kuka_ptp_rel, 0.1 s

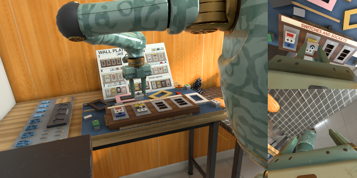R joints 74 47 -81 101 109 -105 86, 465 -242 113, 0 0 -100, 0 -100 0, 110. L joints 83 96 -99 125 104 -87 81, 295 441 118, 0 1 -100, 43 -90 0, 38. Torso joints 400. Base. Camera -437 348 408, 93 14 -34, 12 -99 -8

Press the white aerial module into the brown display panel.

R: PTP_REL {A1 0.00, A2 0.03, A3 0.00, A4 0.06, A5 0.00, A6 0.00, A7 0.03}
L: PTP_REL {A1 -0.63, A2 -4.17, A3 0.37, A4 1.36, A5 -1.24, A6 -1.32, A7 5.16}
L: GRIP(26.7)
